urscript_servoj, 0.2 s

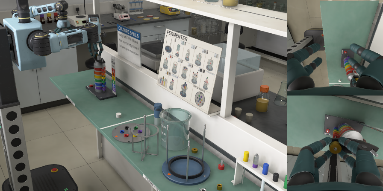R joints 92 -3 -89 65 -88 92 -33, 482 81 248, 0 0 -100, 20 -98 0, 14, tips 19 -15 131, 19 15 131, -19 16 131, -19 -15 131. L joints 105 82 -89 127 -78 102 45, 363 313 310, 0 0 -100, 100 -1 0, 60, tips 19 38 120, 19 -38 120, -19 -38 120, -19 38 120. Torso joints 757. Base. Camera -360 -1960 925, 46 79 -41, 86 -51 0
servoj([1.6140, -0.0579, -1.5462, 1.1356, -1.5427, 1.6094, -0.5774]) # right
rq_move(222) # right
set_thumb([0.019, -0.015, 0.131]) # right
set_index([0.019, 0.015, 0.131]) # right
set_middle([-0.019, 0.016, 0.131]) # right
set_ring([-0.019, -0.015, 0.131]) # right
servoj([1.8371, 1.4376, -1.5457, 2.2137, -1.3695, 1.7758, 0.7843]) # left
rq_move(118) # left
set_thumb([0.019, 0.038, 0.120]) # left
set_index([0.019, -0.038, 0.120]) # left
set_middle([-0.019, -0.038, 0.120]) # left
set_ring([-0.019, 0.038, 0.120]) # left
set_torso([0.757])
set_base([0.000, 0.000, 0.0000])

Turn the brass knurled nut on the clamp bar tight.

servoj([1.6121, -0.0574, -1.5442, 1.1388, -1.5467, 1.6114, -1.2382]) # right
set_middle([-0.019, 0.015, 0.131]) # right
set_thumb([0.019, 0.039, 0.120]) # left
set_base([0.000, 0.000, 0.0002])
